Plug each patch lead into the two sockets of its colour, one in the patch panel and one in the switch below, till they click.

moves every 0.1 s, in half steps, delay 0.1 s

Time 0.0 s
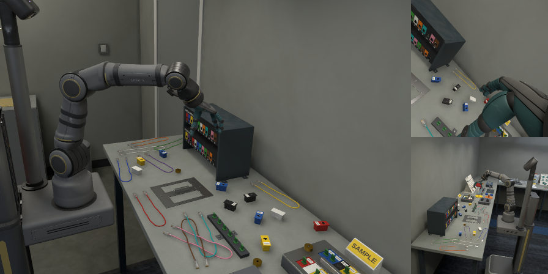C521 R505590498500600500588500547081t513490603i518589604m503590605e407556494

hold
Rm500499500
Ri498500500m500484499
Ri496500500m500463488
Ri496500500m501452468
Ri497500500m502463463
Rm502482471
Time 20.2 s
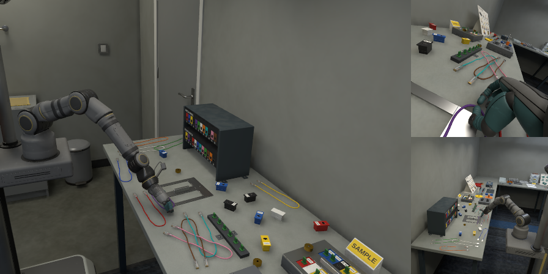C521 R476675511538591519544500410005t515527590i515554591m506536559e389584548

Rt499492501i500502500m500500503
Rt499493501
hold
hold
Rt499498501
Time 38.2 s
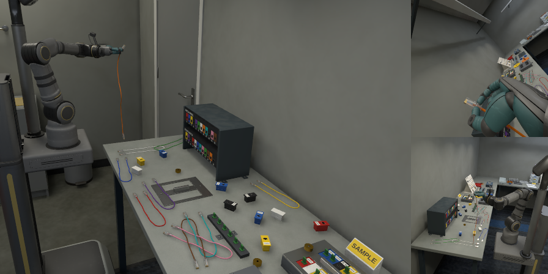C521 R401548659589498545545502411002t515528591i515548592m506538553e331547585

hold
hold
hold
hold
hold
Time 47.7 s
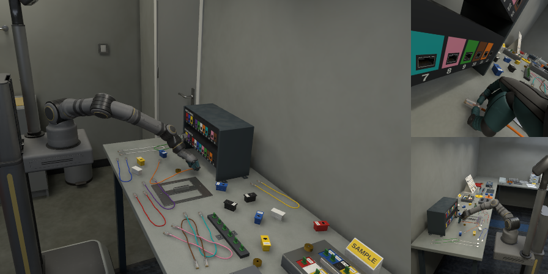C521 R496674591528594519566495425002t516528591i515548591m506538553e400596572

R500510500
hold
R500502500
hold
hold
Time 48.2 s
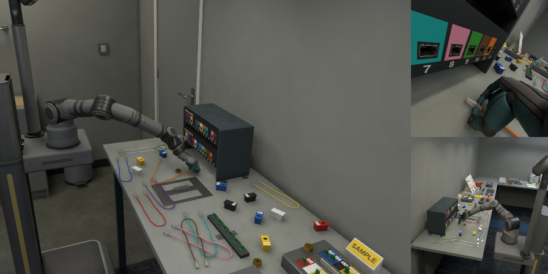C521 R497676591528594519567495426002t516528591i515548591m506538553e401596572

hold
Rt500504498i501496498
Rt501500500i500499500
Rt500499500i500501500
Rt500498500i500502500
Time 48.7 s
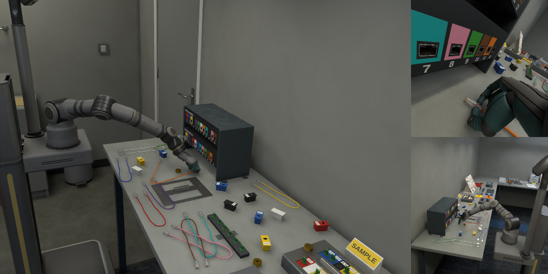C521 R497676591528594519567495426003t516528591i515548592m506538553e401596572

Rt500498500i500503500
Rt500497500i500503500
Rt499496500i499505500m500499504
Rt499498500m500498506
Rm500498506
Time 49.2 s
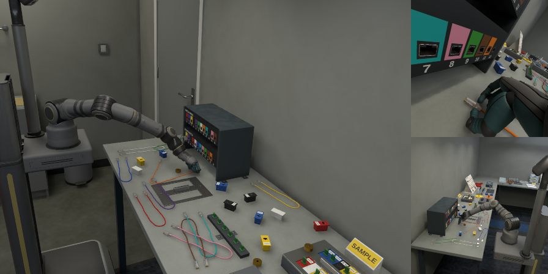C521 R497676591528594519567495426009t516523591i515554592m506537556e401596572

Rt499500500m500500506
Ri500501500
hold
hold
R500492500t499494500i500505500m500500501
R498484499t498490501i499507500
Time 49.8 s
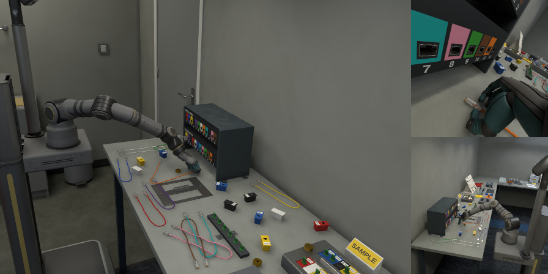C521 R497676591528594519567495426010t515523591i514555592m506537562e401596572

R498472499t499492501
R496462492504500498500t500503500i500498500
R491450474511498491500t501507498i501494498
R484444453522496481500t500503499i500498500
R475448430535492471500t500501499i500498500
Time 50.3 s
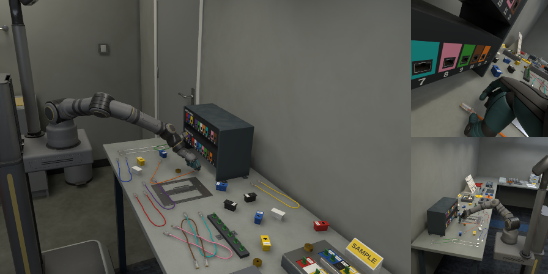C521 R496669589531593522567495426014t514521591i514557591m506537562e397591567

R470456416544490465500t500506498i501494498m500500498
R471466422543490466500t500499500i500499500m499500500
R476476440535492473500t500501500i500498500
R486486464i499503501m500500501
R492492483510498492500
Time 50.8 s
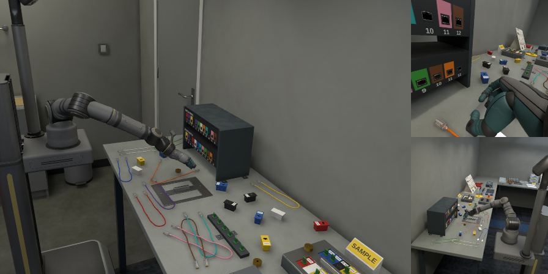C521 R491661575547575546570500429011t514522590i515555591m505537562e382591550

hold
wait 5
R502500501
hold
hold
R505510521500504500500
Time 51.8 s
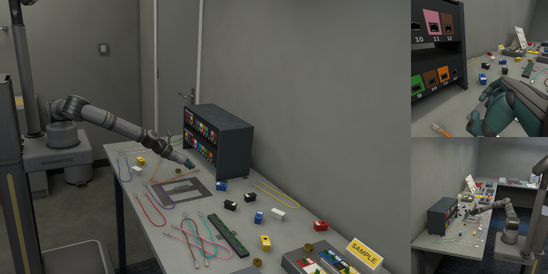C521 R491660574548573548571500429012t514522590i514557591m505537562e381592549

R513524541500508500500
R521540568500514500500e544534528
R527548581500518500500e557534544
R525552580500518500500e558534550
R522550566500514500500e553528551
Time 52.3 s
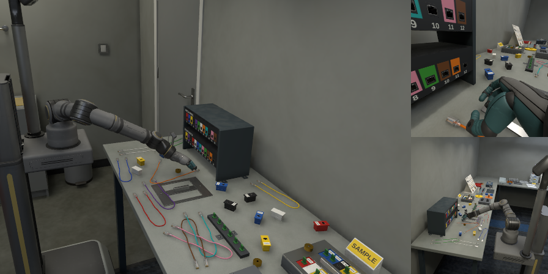C521 R495667586552573544564500424012t514522590i514557591m505537562e389598555

R518546544e541524543
R515542527498504499500e531522533
R511534515
R507524507
R504514505
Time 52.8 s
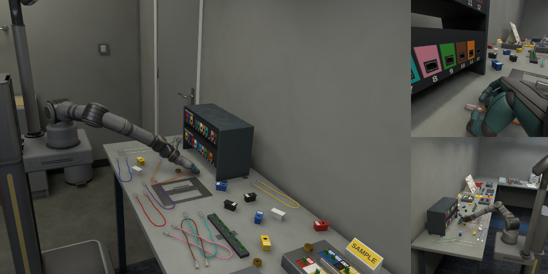C521 R498675592554573542561500421012t514522590i514557591m505537562e395602561

hold
Rt500499501
hold
Rt500504501i500496501
hold
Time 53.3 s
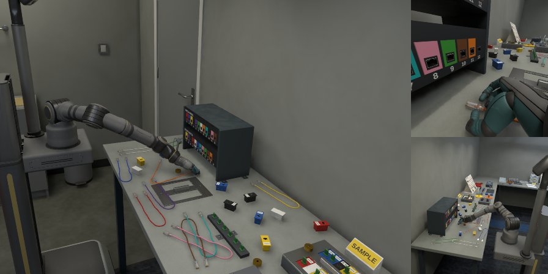C521 R498676592554573541561500421011t515523590i514556591m505537562e396603561

Ri501496500
Rt500503500i501495500
Ri501495500
Ri500495500
Rt499502500i500495500
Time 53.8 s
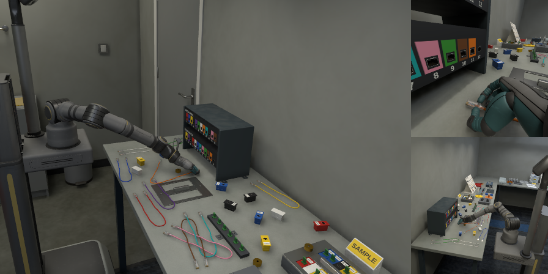C521 R498676592554573542561500421004t516527591i516550592m505537562e396603561

Rt499500499i500498499
Rt500508496i502492496m500500498
Rt501514493i503486492m500500497
Rt501515492i503485491
Rt501516492m500500497
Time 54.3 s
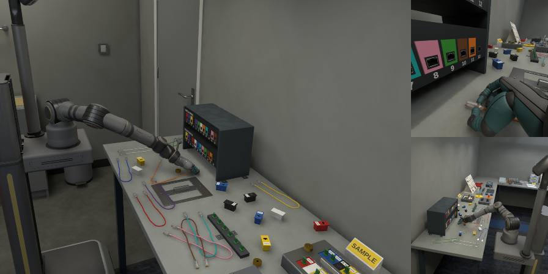C521 R498676592554573542561500421002t515528590i516548592m505537560e396603561

Rt501516491m500500497
R500504500
Ri503485490m500500497
hold
R500502500
R500486500m500500498
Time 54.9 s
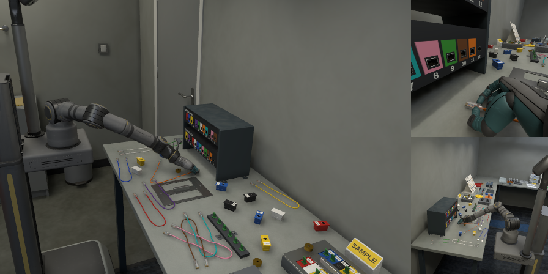C521 R498676592554573542561500421002t515528590i516548592m506537555e396603561

R501468498501504498500
R502446489504512491500t501514492i502486491m500500498
R504436481508524481500t501510495i501490494m500501498
R505438467513540467500t501507497i501492496e493486495
R507446461517552458500e506496509
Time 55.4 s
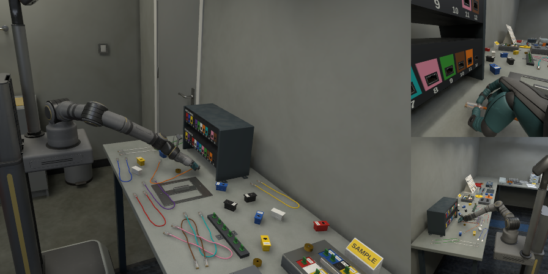C521 R498668590561569539555498416002t515528590i515548592m506538553e394599559

R511454456517560451500t501508496i502492495e516502523
R511460459517560451500t501510495i502490494
R509468465513550460500t502511494i502489493
R507478476510536471500t501513494i501487492e517518521
Rt501512494i501488492e512504518
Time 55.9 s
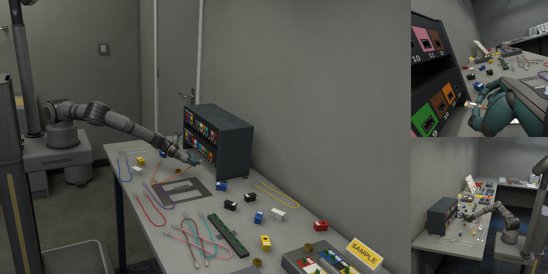C521 R501659582588545518522497402002t515528590i517547592m506538552e397601563

Rt501507497i502493496
R501498498
hold
hold
R514500507500502500500
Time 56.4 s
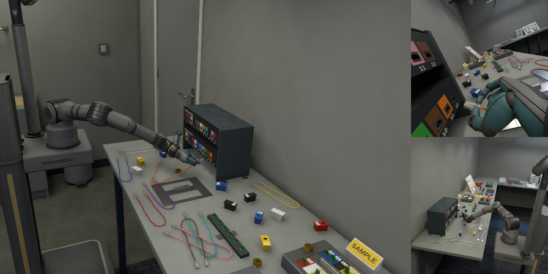C521 R502657580592538511513498401002t515528591i517547592m506538552e398602565

R530498516501504498500
R541500521501506498500
R541498521501506498500
R532500517
R522498510e512502528
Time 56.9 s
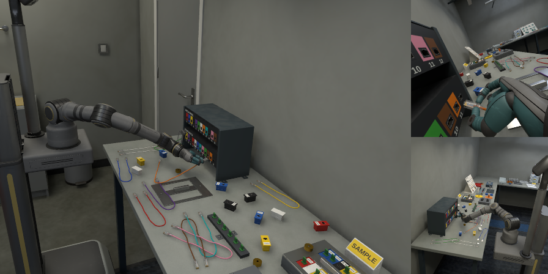C521 R508657583592537509510499401002t515528591i517547592m506538552e402606571

R513500506e509492523
R508498503502500501500e506488516
R502498501499500512500
R500498500496498524500
R500496500493498539500t502508496i500492495
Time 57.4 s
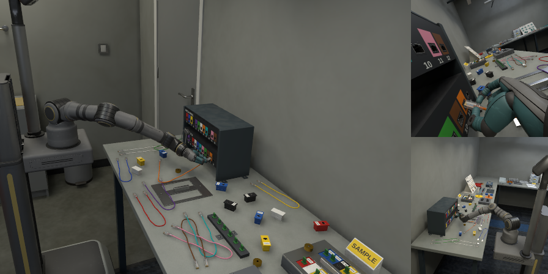C521 R510657584591540508510499400002t515528590i517547592m506538552e403604574

R500492500490498549500
R501490503491498555500t501507497
R501488503491498552500i500493496
R501490503493496542500t501509496i501491495
R502490501495494528500t501507497i501493496
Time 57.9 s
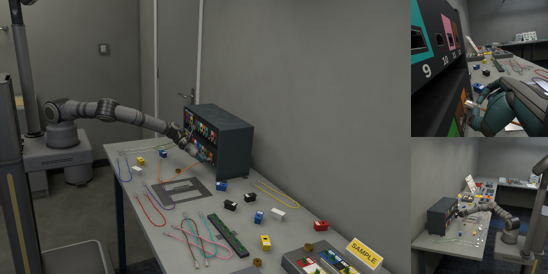C521 R509657584573568506511496401003t516528591i516547592m506538552e403600577

R502490501498488518500
R504490501497482512500t501509496i500491495
R506492499497468508500t501511495i501490494
R507496497498458503500t502512494i502489493
R506498495501456498500t502514493i503487492
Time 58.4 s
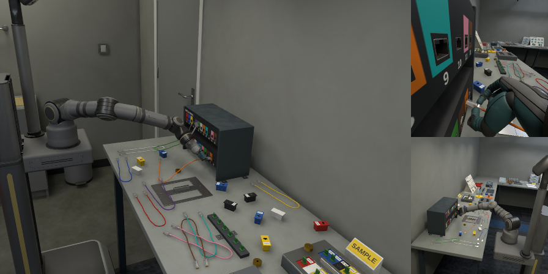C521 R509655584564576513524496403003t516528591i515547592m506538552e402598574

R506500495502462497500t502516491i503486490e480488462
R508500496502474497500i503485490e486490478
R508500498e494496491
R508502503501498498500
R508502506499508497500
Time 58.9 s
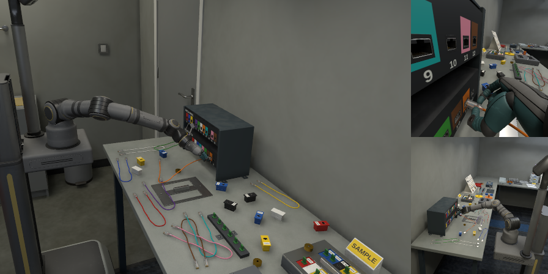C521 R510655583560575526543496410003t516528591i516547592m506538552e399596569

R510500507499510497500
R511500505
hold
R511500502
hold
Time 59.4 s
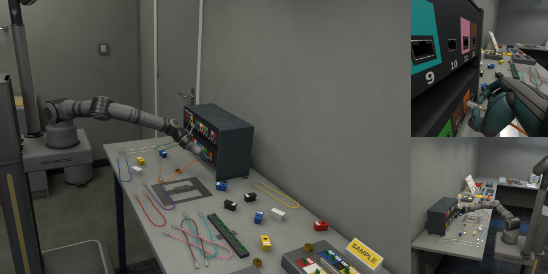C521 R510655583562575523539496408003t515528591i516547592m506538552e400597570

hold
hold
hold
hold
R504504505497500501500
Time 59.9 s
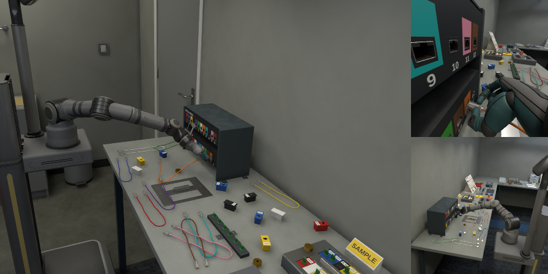C521 R511655583562575523539496408003t515528591i516547592m506538552e400597570

R507504505
R507502505496502499500
hold
R508502506
hold
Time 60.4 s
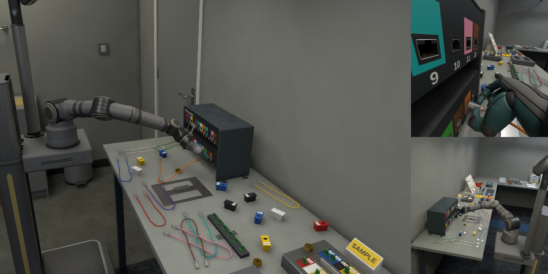C521 R511655583563575521538494408003t515528590i516547592m506538552e401597571

hold
hold
R499502502
R489502498501500498500
R475502490502500497500
R461504483503504492500t503515493i502486491
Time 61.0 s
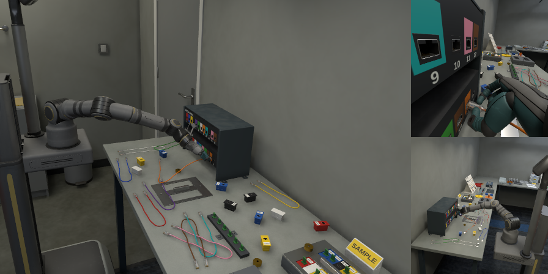C521 R510655583563575521538494408003t515528591i516547592m506538552e400596570

R458506481509516477500t502510495i501490494
R461510486514526461500t503508497i501493496
R470514491519534448500i501493495
R477514499521534441500
R483510500519530448500t501508496i501492495
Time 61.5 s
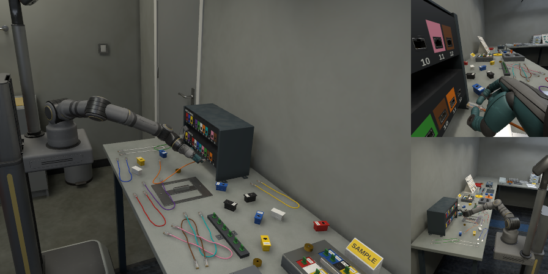C521 R503656580580558516523495403003t517527591i516547592m506538552e397599564

R487508501516524460500t501510495i502491494e512530511
R492504502510516475500t501509495i502492495e510512514
Rt501508497i501493496
Ri499492496
hold
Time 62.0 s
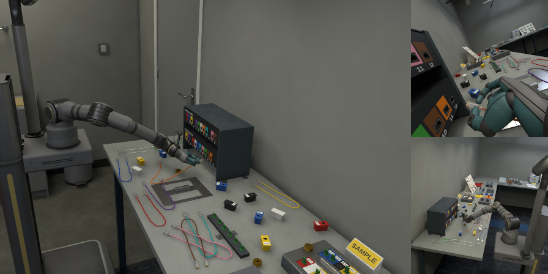C521 R501657580592537508509499400003t516528591i516547592m506538552e399602566

Ri501493496
hold
R511498505498500506500
R528496512496498517500
R542492519495496525500
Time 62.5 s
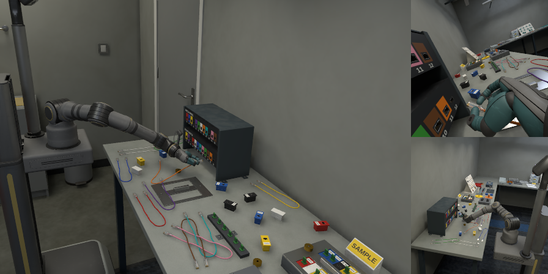C521 R502657580592538508509499400003t516527591i515547592m506538552e399602567

R547490523495496528500
R540492520496498524500
R529494515497498515500
R518498510
hold
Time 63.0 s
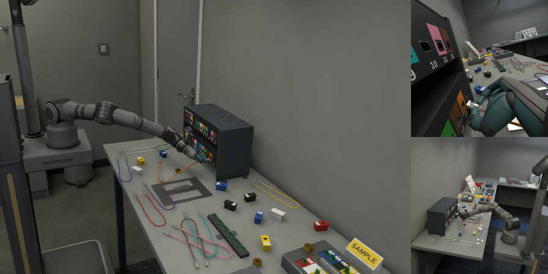C521 R510656584585553508511497401003t516527591i516547592m506538552e402603573

R504500501498500506500
R502500501498498518500
R502498501494496530500
R503496499493498539500
R502494501492492540500
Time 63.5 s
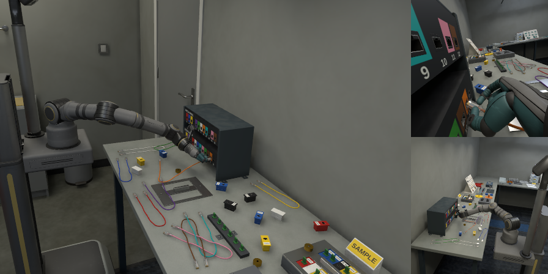C521 R510656584579561508513497401003t517527591i516547592m506538552e403602575

R502492501491484538500
R502490501493476532500t500509495i502492495
R504490501494472527500t499508496i501493496
R503490502495480514500
R505494503501498496500t500509495i501491495
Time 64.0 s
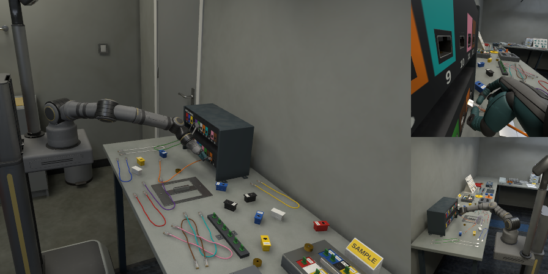C521 R510655584561579513526496404003t516528591i516547592m506538552e403600575

R503496502t500508496i501492496
R503496502502498497500t501509495i502491495
R503498499496486509500t501511495i501490494
R504498498493476517500t501509496i502491495
R504500498492472519500t501508496i500492495
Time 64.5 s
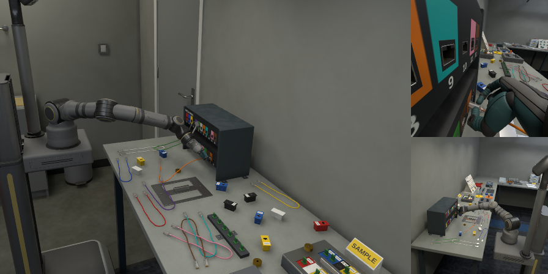C521 R511655584560579515530495405002t516528591i517548592m506538552e402600574

R504498498492470519500t501507496
R504498498494474515500t501509495i500491494
R504498498496482509500t501507496i501492496
R504500498499494502500i501493496
R503502499503506492500e502496504
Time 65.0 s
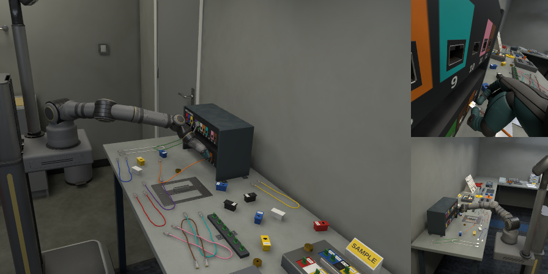C521 R511655584548585520546495411003t516527591i516547592m506538552e402600573

R503502502504512491500
R504500501
R504498501502506497500t501509496i502493496
Rt501510495i502491495
Rt501512494i502490493
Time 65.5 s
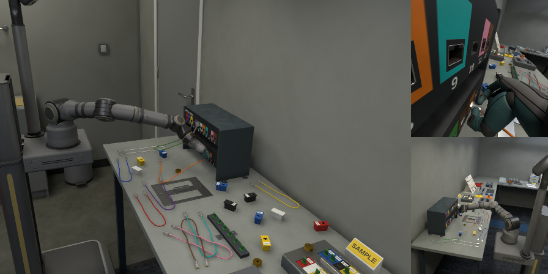C521 R512655584552583519541495409003t516527590i516547592m506538552e402600574

Rt501513493i502488492
Rt501511495i501489493
Rt501510495i501490493
Rt501508497i502493496
hold
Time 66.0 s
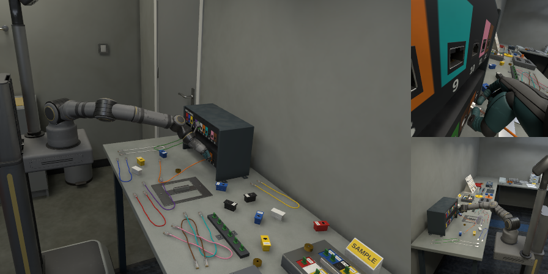C521 R512655584553583520541495409003t516527590i515547592m506538552e402600574

hold
R500500500499500497500
R502502501499502494500
R503500499
R503500499498502496500i500492495
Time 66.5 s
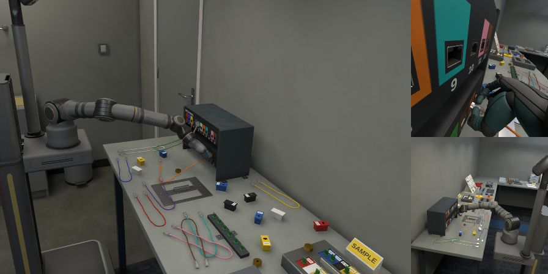C521 R512655584554582519541494409002t516528590i517547592m506538552e402600574

R504500501499500497500t501509496i501490494
R503500502501500496500t501511495i501489493
R507500505503500492500t502512494i501487491
R508502506504500491500t502514493i498487490
R508504506504500491500t503513493i500488491
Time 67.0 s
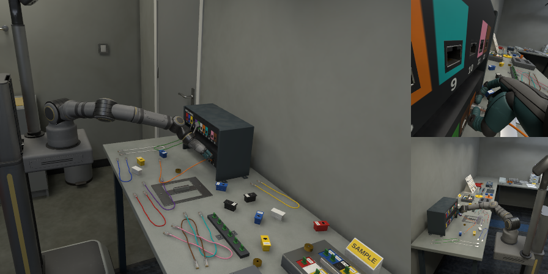C521 R513654584557580519540493409002t514528591i517547592m506538552e402600573

R510506507504500491500t505515492i502487490
R513506506506500492500t505516491i502485489
R513508506505500493500
Ri503485490
hold
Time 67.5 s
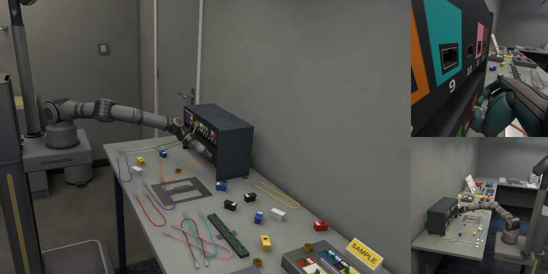C521 R513654584562576521539494408003t513527590i516547592m506538552e402600573

hold
R503506502495500507500
R497504501494500513500
R496504499493500514500
R496504499495500511500
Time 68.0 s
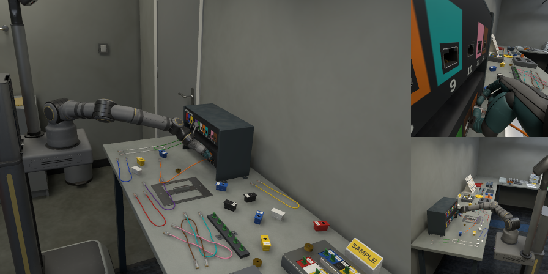C521 R513654584560578520539493408003t513527590i516547592m506538552e402600573

R496504499497500508500
hold
hold
hold
hold
